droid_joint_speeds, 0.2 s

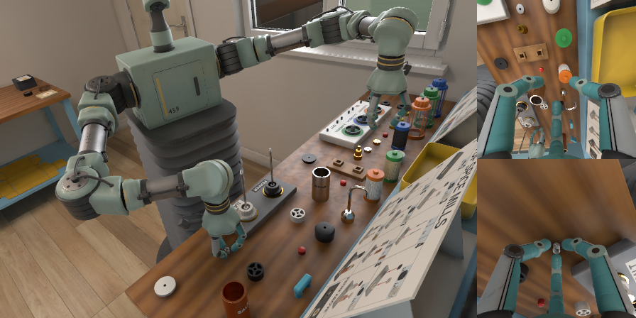R joints 76 29 -86 99 -137 108 89, 496 -115 19, 0 0 -100, -58 81 0, 21, tips 0 -19 146, 16 9 147, -16 9 147. L joints 109 48 -100 75 -121 121 20, 556 378 236, 0 0 -100, 81 59 0, 47, tips 0 32 147, 27 -16 147, -28 -16 147. Torso joints 324. Base. Camera 1023 -326 680, -73 39 -56, 54 84 -11

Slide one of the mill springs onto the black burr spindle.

[0.00, 0.00, 0.00, 0.00, 0.00, 0.00, 0.00, 0.91, 0.000, 0.025, 0.000, -0.019, -0.014, -0.001, 0.022, -0.010, -0.001, 0.00, 0.00, 0.00, 0.00, 0.00, 0.00, 0.00, 0.67, 0.000, 0.000, 0.000, 0.000, 0.000, 0.000, 0.000, 0.000, 0.000, 0.000, 0.000, 0.000, 0.00]
